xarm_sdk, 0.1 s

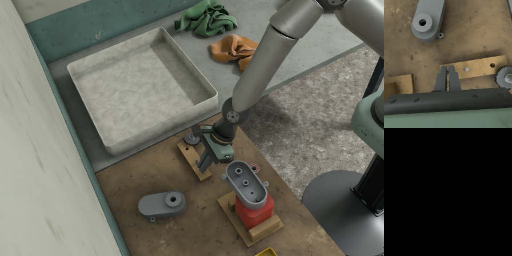R 599 -192 57, 50 -3 -87, -7 -100 0, 4. Camera 832 335 987, -23 -57 -79, -87 48 -9
arm.set_servo_cartesian([599.0, -191.7, 57.1, -179.8, -30.1, -4.3])
arm.set_gripper_position(34)

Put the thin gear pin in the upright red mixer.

arm.set_servo_cartesian([597.4, -184.3, 93.3, -179.8, -30.2, -2.7])
arm.set_gripper_position(2)
